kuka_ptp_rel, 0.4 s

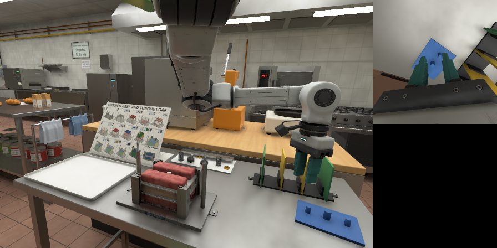R joints -36 63 94 107 -63 -94 -28, 696 -156 145, 0 0 -100, 68 73 0, 32. Torso joints 585. Base. Camera 86 -158 400, 81 55 -22, 57 -82 3

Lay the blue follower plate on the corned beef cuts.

PTP_REL {A1 8.20, A2 -4.74, A3 -3.90, A4 -10.85, A5 4.65, A6 1.17, A7 -12.87}
